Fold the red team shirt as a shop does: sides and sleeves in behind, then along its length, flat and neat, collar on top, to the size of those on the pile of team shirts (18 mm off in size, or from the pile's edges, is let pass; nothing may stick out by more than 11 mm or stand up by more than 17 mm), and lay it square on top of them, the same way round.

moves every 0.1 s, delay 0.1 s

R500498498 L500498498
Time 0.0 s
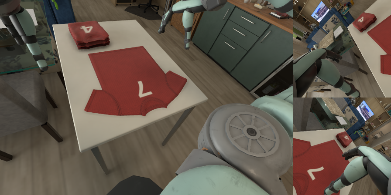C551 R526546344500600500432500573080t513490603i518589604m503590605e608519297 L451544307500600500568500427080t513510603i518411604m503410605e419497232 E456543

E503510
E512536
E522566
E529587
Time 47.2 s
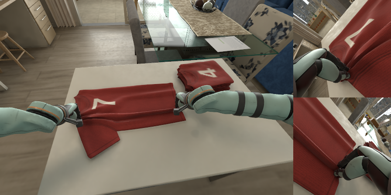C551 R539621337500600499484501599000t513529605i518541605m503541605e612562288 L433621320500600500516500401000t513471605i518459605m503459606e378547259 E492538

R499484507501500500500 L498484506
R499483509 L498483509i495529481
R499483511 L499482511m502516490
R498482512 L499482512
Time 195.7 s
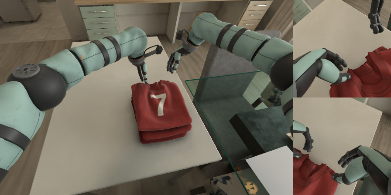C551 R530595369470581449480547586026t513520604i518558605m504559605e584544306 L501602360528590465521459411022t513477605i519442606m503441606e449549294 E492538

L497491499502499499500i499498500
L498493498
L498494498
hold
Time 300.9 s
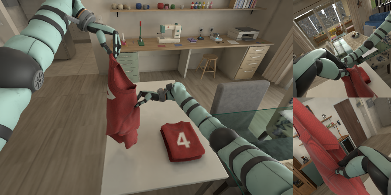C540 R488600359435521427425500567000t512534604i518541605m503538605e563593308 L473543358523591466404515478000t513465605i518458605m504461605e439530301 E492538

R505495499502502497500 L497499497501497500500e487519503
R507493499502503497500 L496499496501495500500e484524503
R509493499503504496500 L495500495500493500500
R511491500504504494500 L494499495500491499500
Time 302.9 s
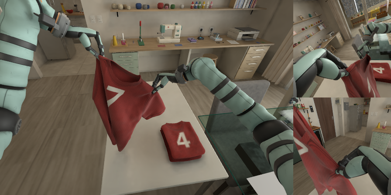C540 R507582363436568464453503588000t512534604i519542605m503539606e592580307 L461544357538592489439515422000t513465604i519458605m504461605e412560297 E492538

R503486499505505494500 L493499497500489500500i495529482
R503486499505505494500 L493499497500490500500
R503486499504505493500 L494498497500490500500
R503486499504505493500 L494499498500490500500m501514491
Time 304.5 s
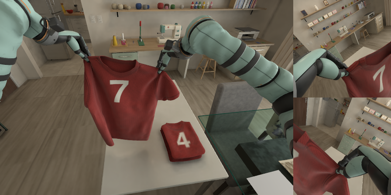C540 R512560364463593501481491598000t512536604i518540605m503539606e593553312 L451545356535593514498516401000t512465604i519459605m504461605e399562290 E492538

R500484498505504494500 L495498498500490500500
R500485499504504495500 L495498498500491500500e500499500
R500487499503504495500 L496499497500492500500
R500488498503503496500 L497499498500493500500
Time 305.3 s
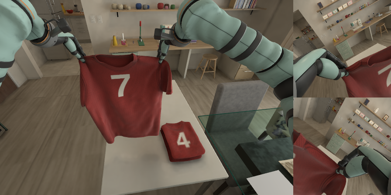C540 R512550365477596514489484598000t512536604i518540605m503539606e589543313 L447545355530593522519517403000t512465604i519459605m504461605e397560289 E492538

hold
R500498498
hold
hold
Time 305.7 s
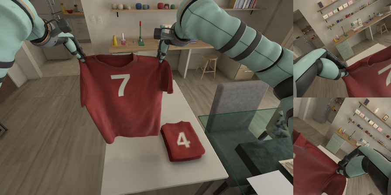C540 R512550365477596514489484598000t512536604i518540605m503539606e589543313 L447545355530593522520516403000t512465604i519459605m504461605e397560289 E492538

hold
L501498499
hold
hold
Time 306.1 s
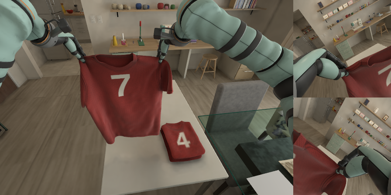C540 R512550365477596514489483598000t512536604i518540605m503539606e589543313 L447545355530593522520516403000t512465604i519459605m504461605e397560289 E492538

hold
hold
hold
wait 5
B500503499
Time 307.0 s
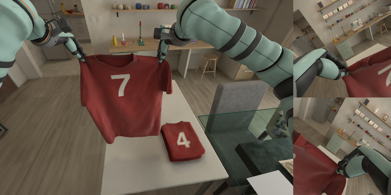C540 R512550365477596514489484598000t512536604i518540605m503539606e589543313 L447545355530593522520516403000t512465604i519459605m504461605e397560289 E492538

B499509497
B499516494
B499524491
L494499497 B498531488
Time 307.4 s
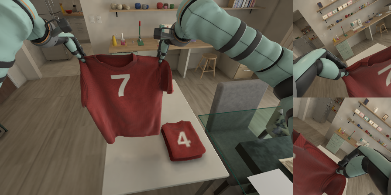C540 R511550365477596514489484598000t512536604i518540605m503539606e585542312 L447545355530593522520516403000t512465604i519459605m504461605e393560289 E492538

B497538485
B497545482
B497550480
B497555478
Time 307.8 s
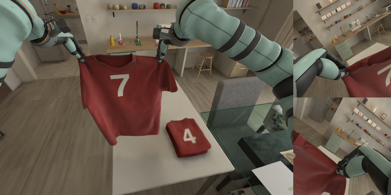C540 R511550365477596514489483598000t512536604i518540605m503539606e588542313 L447545355530593522520516403000t512465604i519459605m504461605e396560289 E492538

B497560477
B497564475
B497567474
B497569473
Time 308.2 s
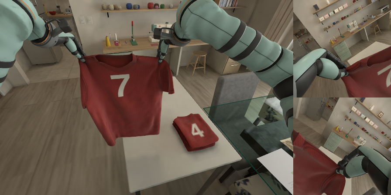C540 R512550365477596514489483598000t512536604i518540605m503539606e585543312 L447545355530593522520516403000t512465604i519459605m504461605e393560290 E492538

B497570473
B497570472
B497570472
B496569473
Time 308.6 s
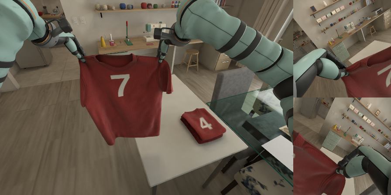C540 R512550365477596514489483598000t512536604i518540605m503539606e586543312 L448545356530593522520516403000t512465604i519459605m504461605e394560290 E492538

B496567474
B497563476
B497559477
B497555478
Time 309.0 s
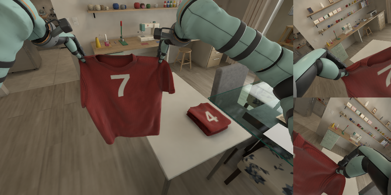C540 R512550365477596514489483598000t512536604i518540605m503539606e587543312 L448545356531593522520516403000t512465604i519459605m504461605e395560290 E492538

B498550481
B498543483
B498537485
B498531488
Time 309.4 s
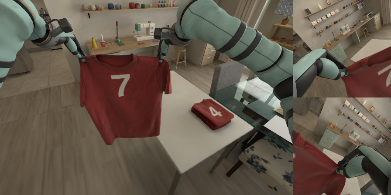C540 R512550365477596514489484598000t512536604i518540605m503539606e589543313 L448545356531593522520516403000t512465604i519459605m504461605e397560290 E492538

B498523491
B499515494
B500508497
B501504497
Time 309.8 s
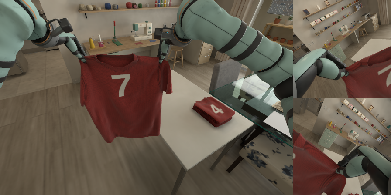C540 R512550365477596514489483598000t512536604i518540605m503539606e591543314 L448545356531593522520516403000t512465604i518459605m504461605e399560290 E492538

B504506493
B508513486
B513521478
B518527470
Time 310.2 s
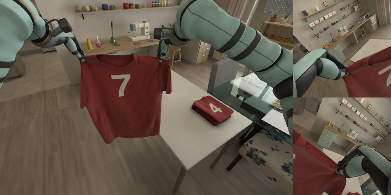C540 R511550365476596514489483598000t512536604i518540605m503539606e586543314 L447545356530593522520517403000t512465604i518459605m504461605e395560290 E492538

B522533464
B525539458
B528544453
B532548448
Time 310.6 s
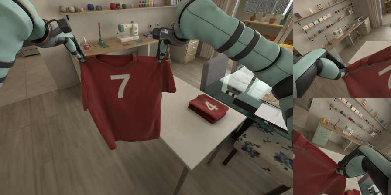C540 R511550365477596514489483598000t512536604i518540605m503539606e588543314 L447545356530593522520516403000t512465604i518459605m504461605e397560290 E492538

B535552444
B536554441
B538556439
B539558437
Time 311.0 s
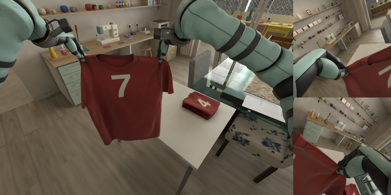C540 R512550365477596514489483598000t512536604i518540605m503539606e587543314 L447545356530593522520516403000t512465604i518459605m504461605e395560294 E492538

B539558437
B539557438
B538556439
B536554441
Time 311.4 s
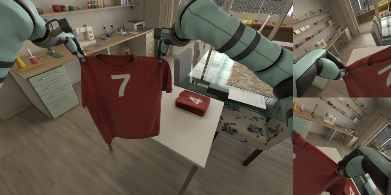C540 R512550365477596514489483598000t512536604i518540605m503539606e588543313 L448545356531593522520516403000t512465604i518459605m504461605e396560294 E492538

B534551444
B532547449
B528543454
B525538459
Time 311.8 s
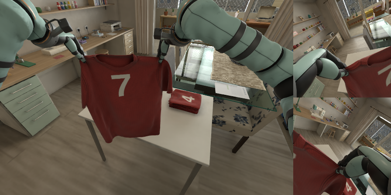C540 R512550365477596514489483598000t512536604i518540605m503539606e590543313 L448545355531593522520516403000t512464604i518459605m504461605e398560289 E492538

B521533465
B517527471
B513520478
B508513486
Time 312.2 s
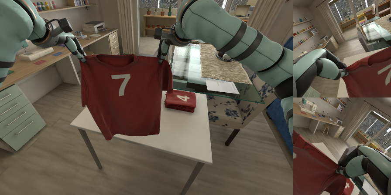C540 R512550365477596514489484598000t512536604i518540605m503539606e591542313 L448545355531593522520516403000t512464604i518459605m504461605e398560289 E492538

B504507493
B503504496
B507508494
B514515489
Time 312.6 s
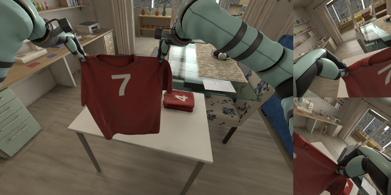C540 R512550365477596514489483598000t512536604i518540605m503539606e588542314 L448545355530593522520517403000t512464604i518459605m504461605e396560290 E492538

B521522483
B527528478
B533534473
B538539469
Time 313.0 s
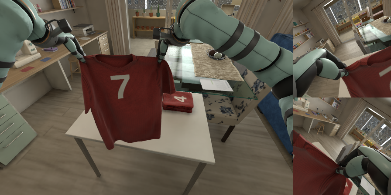C539 R511550366477596514489483598000t512536604i518540605m503539606e587543315 L447545356530593522520517403000t512464604i518459605m504461605e395561291 E492538

B542543466
B545546463
B546547462
B547548461
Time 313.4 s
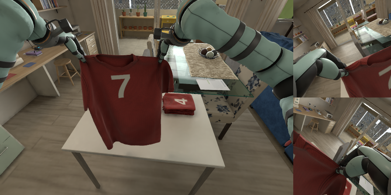C540 R512550365477596514489483598000t512536604i518540605m503539606e589543314 L448545356530593522520516403000t512464604i518459605m504461605e397560290 E492538

B547548462
Li495528482 B545546463
B543544465
B539541468
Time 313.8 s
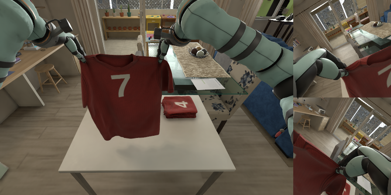C540 R512550365477596514489484598000t512536604i518540605m503539606e588543314 L448545355531593522520516403000t512464604i518459605m504460605e396560292 E492538

B534536472
B529530476
B523524481
B517518486
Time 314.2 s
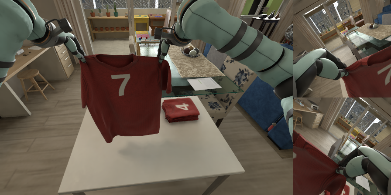C540 R512550364477596514489484598000t512536604i518540605m503539606e590542313 L448545355531593522520516403000t512464604i518459605m504460605e397560290 E492538

B510510492
hold
hold
hold
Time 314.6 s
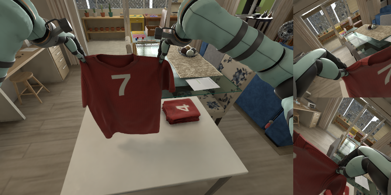C540 R512550364477596514489484598000t512536604i518540605m503538606e591542312 L448545355531593522520516403000t512464604i518459605m504460605e398560288 E492538

hold
hold
hold
hold
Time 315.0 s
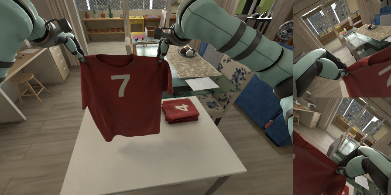C540 R512550365477596514489483598000t512536604i518540605m503538606e589543314 L447545356530593522520516403000t512464604i518459605m504460605e397560290 E492538

hold
R502498497
hold
hold
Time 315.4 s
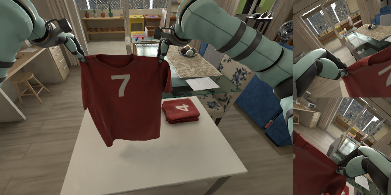C540 R512550365477596514489483598000t512536604i518540605m503538606e589543313 L448545355530593522520516403000t512464604i518459605m504460605e397560289 E492538

hold
hold
hold
hold
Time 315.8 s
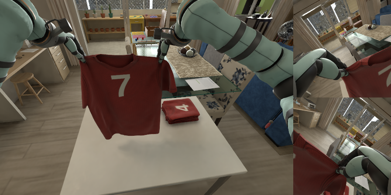C540 R512550365477596514489484598000t512536604i518540605m503538606e589543313 L448545355530593522520516403000t512464604i518459605m504460605e397560289 E492538

hold
hold
hold
hold
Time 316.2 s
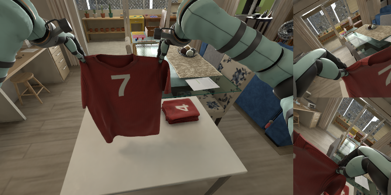C540 R512550365477596514489483598000t512536604i518540605m503538606e589543313 L448545355530593522520516403000t512464604i518459605m504460605e397560289 E492538

hold
hold
hold
hold
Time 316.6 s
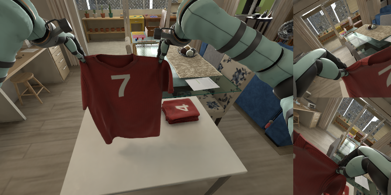C540 R512550365477596514489484598000t512536604i518540605m503538606e589543313 L448545355530593522520516403000t512464604i518459605m504460605e397560289 E492538

hold
hold
hold
hold
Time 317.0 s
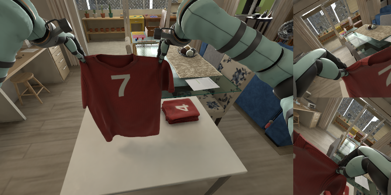C540 R512550365477596514489483598000t512536604i518540605m503538606e589543313 L448545355530593522520516403000t512464604i518459605m504460605e397560289 E492538

hold
hold
hold
hold
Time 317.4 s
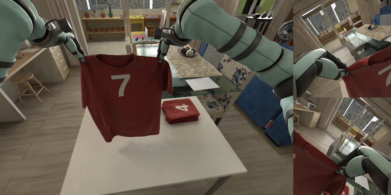C540 R512550365477596514489484598000t512536604i518540605m503538606e589543313 L448545355530593522520516403000t512464604i518459605m504460605e397560289 E492538

hold
hold
hold
hold
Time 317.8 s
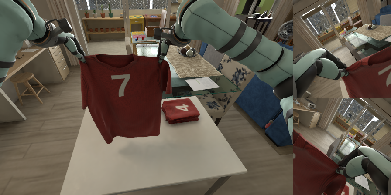C540 R512550365477596514489483598000t512536604i518540605m503538606e589543313 L448545355530593522520516403000t512464604i518459605m504460605e397560289 E492538

hold
hold
hold
hold
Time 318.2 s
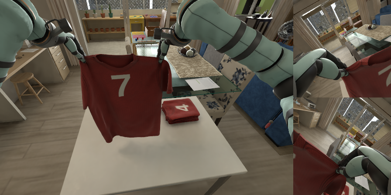C540 R512550365477596514489484598000t512536604i518540605m503538606e589543313 L448545355530593522520516403000t512464604i518459605m504460605e397560289 E492538

hold
hold
hold
hold
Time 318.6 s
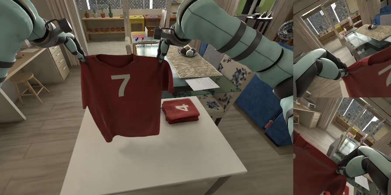C540 R512550365477596514489484598000t512536604i518540605m503538606e589543313 L448545355530593522520516403000t512464604i518459605m504460605e397560289 E492538

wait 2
R500498500 L500498500
R499498502501499500500 L500498502501499500500
R499499505502498500500 L499499505502498500500
R499499508502497499500 L499499508502498500500
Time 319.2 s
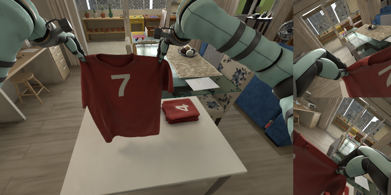C540 R511550366477596514488483598000t512536604i518540605m503538606e589543314 L447545357530593523521517404000t512464604i518459605m504460605e398560290 E492538

R499499510502497499500 L498499511502497499500
R498499512503496500500 L498500513503497499500
R498500514503496500500 L498500514504497499500
R498500515503496499500 L498500514504496499500
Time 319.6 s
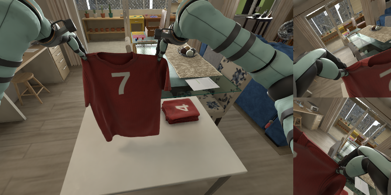C540 R511550372477596516482480596000t512536604i518540605m503539606e586546315 L447546362530591527525520405000t512464604i518459605m504460606e400562291 E492538

R498501515504495499500 L497501515504496500500
R498501515504495499500 L498501515504496500500
R498501515504496499500 L498501515504496499500
R498501515504496500500 L498501515504496499500
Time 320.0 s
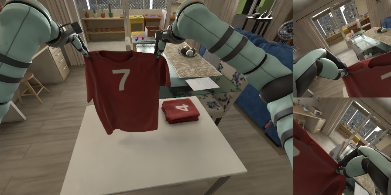C540 R510551378477596518476476594000t512536604i518540605m503539606e584548316 L446546369529590533530524408000t512464604i518459605m504460606e402563292 E492538

R498502515504495500500 L498502514504496499500
R498502515504495499500 L498502514504495499500
R498502515504496499500 L498503515504495499500
R498502514504496499500 L498503515504496500500
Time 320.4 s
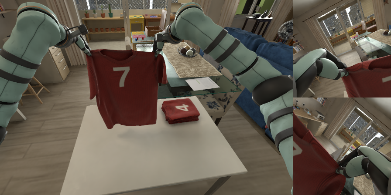C540 R509553387477595522468471590000t512536604i518540605m503539606e580551317 L444548377528587540537529412000t512464604i518459605m504460606e405565294 E492538

R498502514503495500500 L497502515504496500500
R498503515503495500500 L497502514504496499500
R498503515504496499500 L498503514504496499500
R498502515504496499500 L498503515504496499500
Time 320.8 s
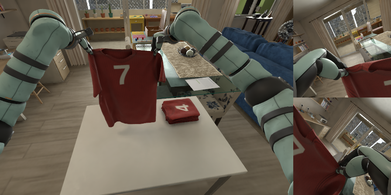C540 R508555394476594524461468586000t512536604i518541605m503539606e577553318 L443550385526585546543533416000t512464604i518459605m504461606e408565295 E492538

R498502515504496500500 L498503515504497500500
R498503515504497500500 L498503515504498500500
R497504515504498500500 L497503517504499500500
R497504517505499500500 L497504518505499500500
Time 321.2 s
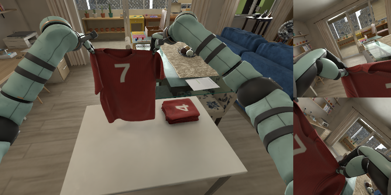C540 R507557402475593528457463582000t512536604i518541605m503539606e572554319 L442552393525582551546537419000t512464604i518459605m504461606e411565296 E492538

R497504519505500500500 L497505519505499501500
R497505519505501501500 L497505519505500501500
R498505519505501501500 L497506519505500500500
R497505519505500501500 L496506519505500500500
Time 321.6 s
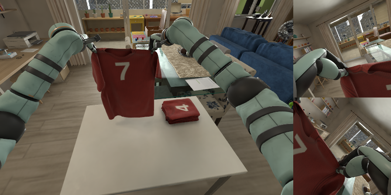C540 R505560411474590534457458580000t512537604i519541605m503539606e565554320 L441555402524579557546542422000t512464604i518460605m504461606e414564298 E492538

R497506518505500500500 L497506518505500501500
R497507517504500500500 L498507516505500501500
R498507515504500501500 L498508513505500500500
R498508512505501501500 L498508510504500500500
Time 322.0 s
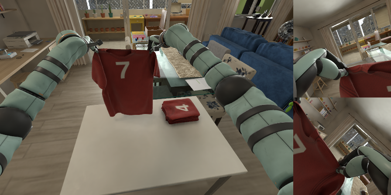C540 R504563420473588539457453577000t512537604i519541605m503539606e555552320 L439559411523575562545548425000t512464604i518460605m504461606e418563299 E492538

R499509508505501500500 L498509507504499501500
R500510504505500500500 L499510503505499501500
R500511499 L501512498
R501512495502501500500 L502513495
